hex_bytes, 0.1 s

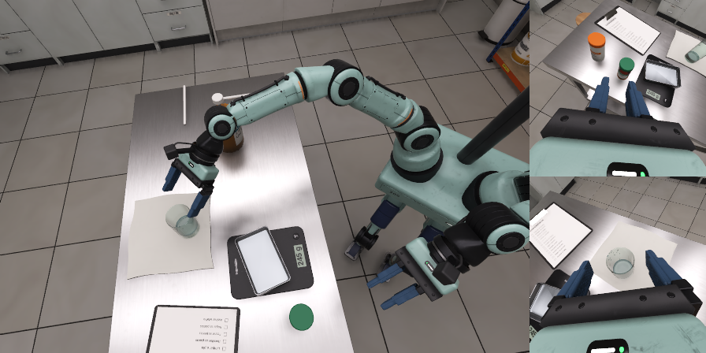R -252 652 299, -53 65 -55, -72 0 70, 94. L 188 604 69, -70 62 -36, -46 0 89, 31. Camera 814, -5 88 48, 100 6 0

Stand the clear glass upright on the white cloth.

800800800800800800003800800800800800800AA4
